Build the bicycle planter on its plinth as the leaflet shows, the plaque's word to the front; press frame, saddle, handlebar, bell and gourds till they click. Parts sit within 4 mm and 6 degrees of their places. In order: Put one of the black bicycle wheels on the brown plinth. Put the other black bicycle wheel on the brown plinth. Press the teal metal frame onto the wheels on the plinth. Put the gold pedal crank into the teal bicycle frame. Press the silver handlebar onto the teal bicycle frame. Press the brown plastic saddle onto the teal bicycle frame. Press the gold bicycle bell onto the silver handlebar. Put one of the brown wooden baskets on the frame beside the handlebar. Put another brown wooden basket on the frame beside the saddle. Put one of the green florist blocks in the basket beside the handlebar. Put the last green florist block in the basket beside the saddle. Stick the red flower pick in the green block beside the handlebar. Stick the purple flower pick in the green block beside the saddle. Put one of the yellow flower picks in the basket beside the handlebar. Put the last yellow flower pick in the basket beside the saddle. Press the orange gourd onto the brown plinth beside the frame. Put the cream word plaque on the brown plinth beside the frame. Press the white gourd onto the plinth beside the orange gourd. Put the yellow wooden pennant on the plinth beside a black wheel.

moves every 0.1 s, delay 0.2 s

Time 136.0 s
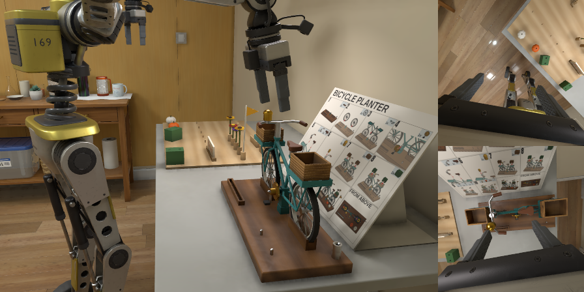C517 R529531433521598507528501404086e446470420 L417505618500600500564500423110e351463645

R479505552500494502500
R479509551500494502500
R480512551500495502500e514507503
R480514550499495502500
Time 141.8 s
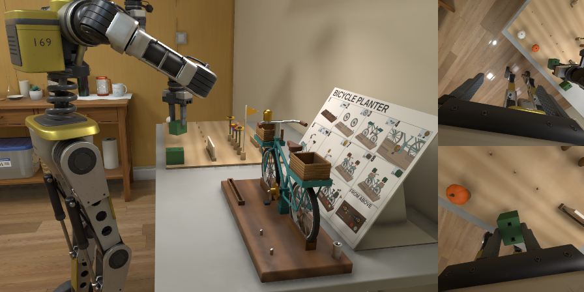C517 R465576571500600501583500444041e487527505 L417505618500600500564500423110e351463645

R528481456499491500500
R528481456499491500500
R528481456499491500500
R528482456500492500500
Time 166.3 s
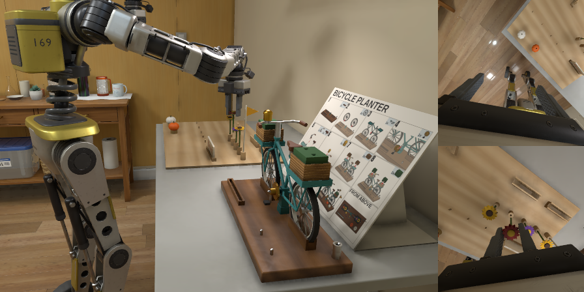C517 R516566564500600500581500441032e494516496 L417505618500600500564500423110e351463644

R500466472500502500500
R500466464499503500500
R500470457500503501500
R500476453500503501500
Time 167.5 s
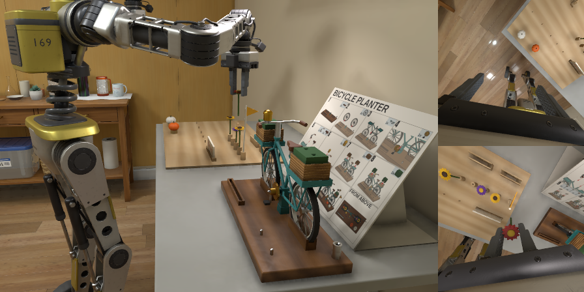C517 R517539516500600500573500431032e489500452 L417505618500600500564500423110e351463645

R513485450499504500500
R514485450500504500500
R515486450500504500500
R517486450499504500500
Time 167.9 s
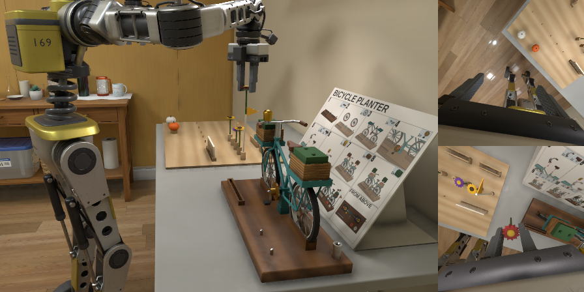C517 R522533494500600500569500428032e479490438 L417505618500600500564500423110e351463645

R517488453499503500500
R516491457499503500500
R512498466499503500500
R509504476
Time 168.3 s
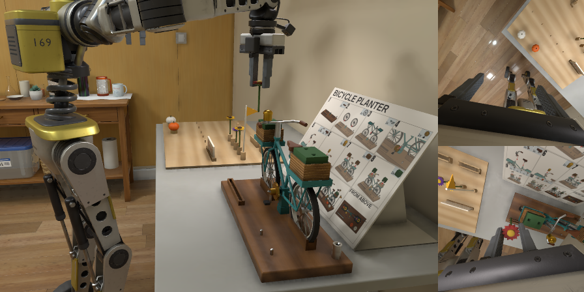C517 R527527476499600500566500424032e472483431 L417505618500600500564500423110e351463644

R505505487500501500500
hold
hold
hold
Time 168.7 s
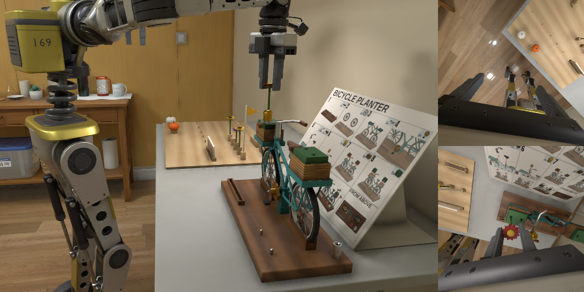C517 R532527463499600499563500422032e469481429 L417505618500600500564500423110e351463644

hold
hold
R499502501
R498504501500500501500
R499506500
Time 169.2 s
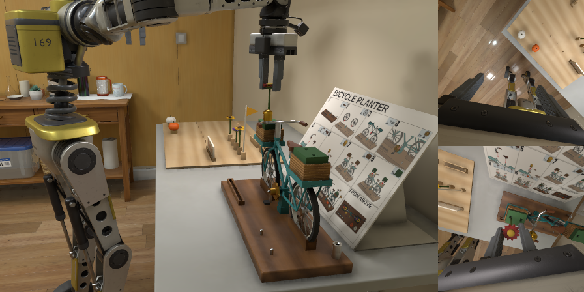C517 R532527462499600500563500422032e469481429 L417505618500600500564500423110e351463644

R500506500
R500506500
R500506500
R500506500
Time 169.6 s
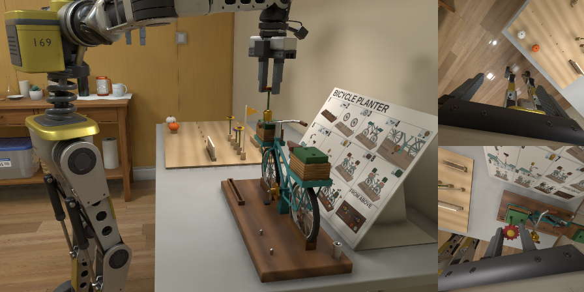C517 R532529462498600500563501422032e469481429 L417505618500600500564500423110e351463644

R500505500
R500505500
R500506500
R500506500
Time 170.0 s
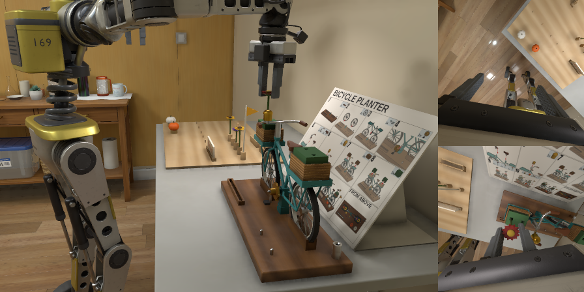C517 R532532462498600500563501422032e469481429 L417505618500600500564500423110e351463644

R500506500
R499506500
R499506500
R500505500
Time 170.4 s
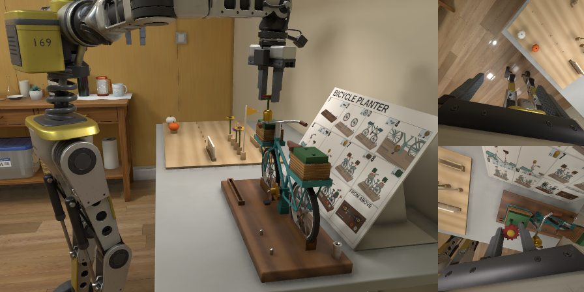C517 R532534463498600500563501422032e469481429 L417505618500600500564500423110e351463644

R500505500
R500506500
R500506500
R500506500
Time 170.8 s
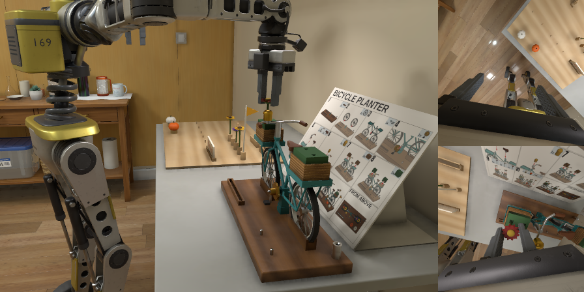C517 R532537463498600500563501422032e469480429 L417505618500600500564500423110e351463644

R500506500
R500506500
R500505500
R500505500
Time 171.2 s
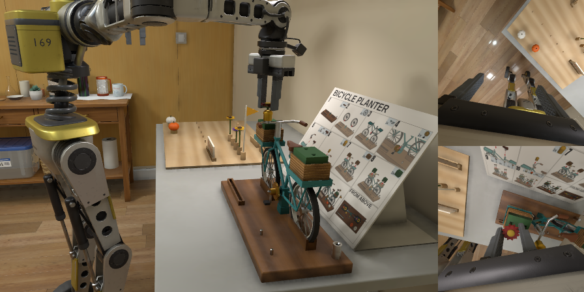C517 R532539462498600500563501422032e469480429 L417505618500600500564500423110e351463644

R500504500
hold
hold
R500502500500500500525
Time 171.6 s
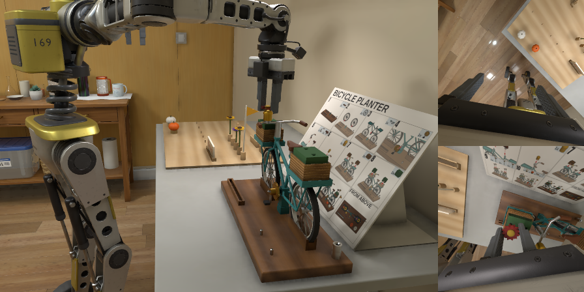C517 R532541463499600500563501422032e469481429 L417505618500600500564500423110e351463644

hold
hold
hold
R500499500
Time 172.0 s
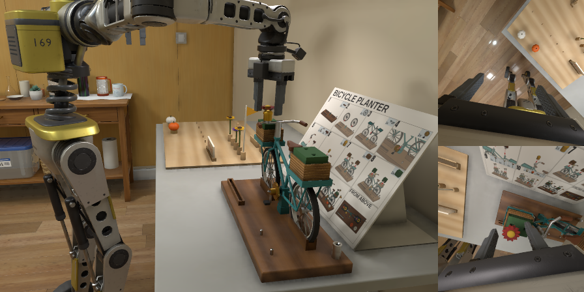C517 R532542463499600500563501422057e469481429 L417505618500600500564500423110e351463644

R500493500
R500486500
R500478500
R501472500
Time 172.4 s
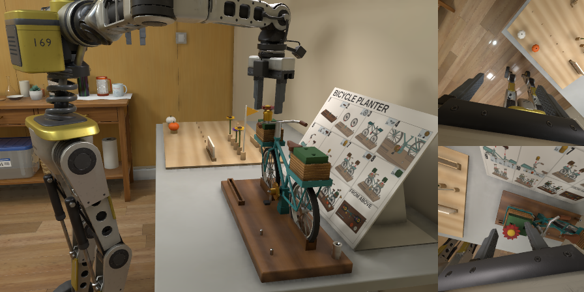C517 R532540463499600500563501422057e469480429 L417505618500600500564500423110e351463644

R501471500e501505500
R500475500
R500485500
R500495500
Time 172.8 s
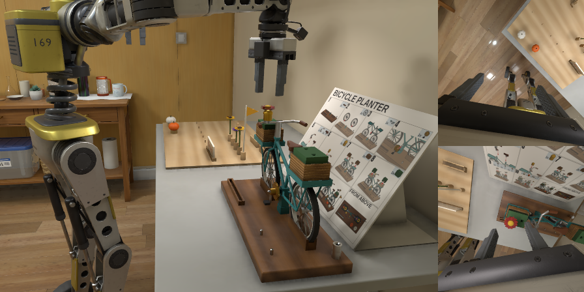C517 R532528463499600500563501422057e469481429 L417505618500600500564500423110e351463644

hold
hold
R497504516501498499520
R494508533502497498500
R491511545502496497500
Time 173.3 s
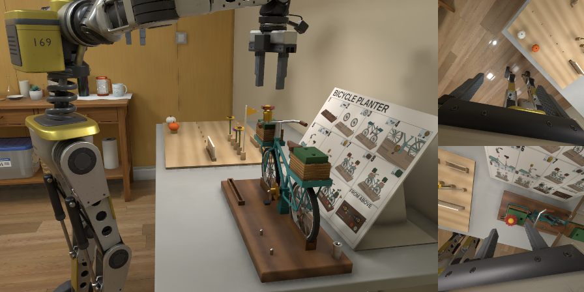C517 R532526463499600500563501422057e469482429 L417505618500600500564500423110e351463645

R490512549503496496500
R489513551504496496500
R489513552504495497500
R490513552504495497500
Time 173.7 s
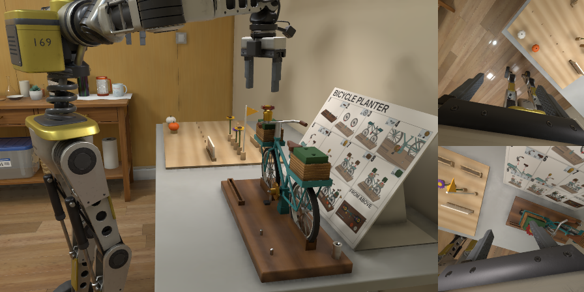C517 R529530480503600503567500426077e473484432 L417505618500600500564500423110e351463645

R490512552504495497500
R489512552504496497500
R489512552504496496500
R489512552504495496500
